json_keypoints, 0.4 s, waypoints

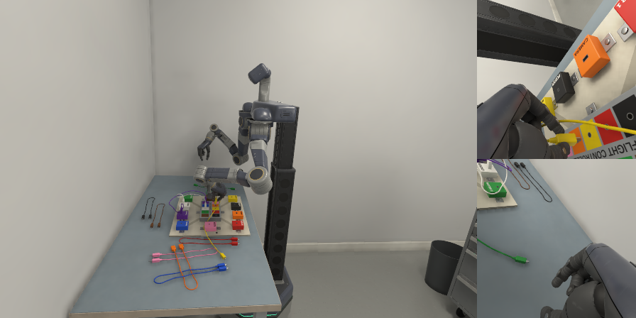R 361 -371 965, -8 12 -99, 82 57 0, 15, tips 15 26 125, 15 69 126, 6 43 74, -10 40 66, -21 39 59. L 282 168 891, 17 -51 -85, 96 27 3, 3, tips 14 -33 124, 16 -56 126, 7 -45 63, -10 -43 56, -22 -42 51. Base. Camera 323 1445 1485, -11 -96 -27, -99 10 5
{"right": {"points": [370.3, -385.5, 1084.1, 346.4, -381.2, 965.3, 375.2, -361.4, 965.4], "thumb": [14.7, 25.9, 124.7], "index": [15.3, 68.6, 125.6], "middle": [5.9, 43.0, 73.6], "ring": [-9.8, 39.8, 66.2], "little": [-21.5, 39.0, 59.3]}, "left": {"points": [261.1, 229.0, 992.1, 292.5, 171.3, 891.0, 270.6, 165.1, 890.3], "thumb": [14.4, -33.1, 124.5], "index": [15.9, -56.2, 125.8], "middle": [6.7, -45.4, 62.9], "ring": [-10.1, -42.7, 55.9], "little": [-22.3, -41.5, 51.1]}, "base": [0.0, 0.0, 0.000]}

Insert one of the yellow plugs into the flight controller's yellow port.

{"right": {"points": [370.5, -384.6, 1084.2, 346.5, -380.9, 965.4, 375.0, -360.9, 965.4], "thumb": [14.6, 26.0, 124.7], "index": [15.2, 68.1, 125.6], "middle": [5.8, 43.1, 73.9], "ring": [-9.9, 39.8, 65.9], "little": [-20.7, 39.3, 58.6]}, "left": {"points": [266.9, 234.6, 983.6, 291.1, 171.6, 883.8, 271.8, 166.5, 884.4], "thumb": [15.8, -42.7, 122.2], "index": [17.8, -45.8, 122.2], "middle": [6.7, -45.3, 63.3], "ring": [-10.2, -42.8, 55.6], "little": [-20.9, -40.7, 52.0]}, "base": [0.3, -0.3, 0.000]}
